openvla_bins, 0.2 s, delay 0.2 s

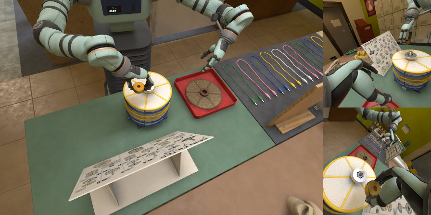R -81 -73 657, -9 54 84, 98 -9 16, 36, tips 14 15 105, 18 63 105, 3 62 105. L 168 -178 741, -57 41 71, 7 -84 54, 42, tips 13 -2 104, 13 -77 106, 6 -36 62. Base. Camera 772, 9 -53 -84

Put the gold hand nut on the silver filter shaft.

136 116 139 130 113 105 67 128 128 128 128 128 128 128 128 128 128 128 128 128 128 128 132 128 128 128 128 128 128 128 128 128 128 128 128
